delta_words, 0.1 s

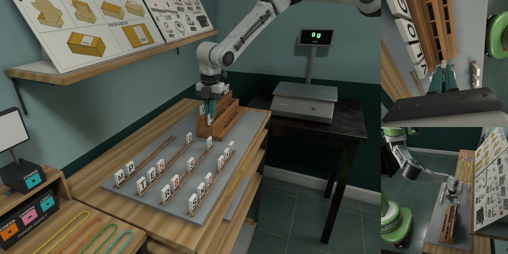R 59 393 867, 0 100 0, 89 0 -46, 9. Base. Camera 520, -2 46 89, 100 4 0

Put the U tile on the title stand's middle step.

R right 4 down 3 away 19 tipaway 0 close 9 B500500500
